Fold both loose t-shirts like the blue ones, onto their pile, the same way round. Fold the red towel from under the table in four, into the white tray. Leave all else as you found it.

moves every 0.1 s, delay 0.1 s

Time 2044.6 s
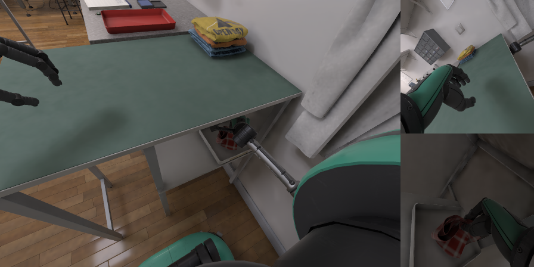C552 R553637370505595530517469594001t514536626i520552626m504553626r488547621l473549610e592593260 L432553315529590533441544432040t515481624i521426625m504426625r487425621l472424610e398570218 E472542

hold
R500495495502500500500
R501490489504499499500
R501488487505498499500
R501487487506498499500
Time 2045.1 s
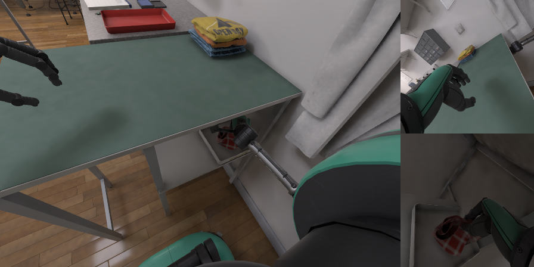C552 R553635368506594533517466593001t514536626i520552626m504553626r488547621l473549610e593592257 L432553315529590533441544432040t515481624i521426625m504426625r487425621l472424610e398570218 E472542

R501488488506499499500e508496485
R501488488505499499500e508495486
R501487485503498500500
R501486481502498500500
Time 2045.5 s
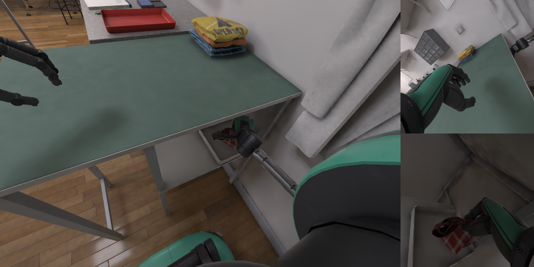C552 R554628362506591542514458590001t514536626i520552626m504553626r488547621l473549610e597589248 L432553315529590533441544432040t515481624i521426625m504426625r487425621l472424610e398570218 E472542

R502486480502499499500
R502486481503499499500
R502487481503499500500
R502488480502498500500
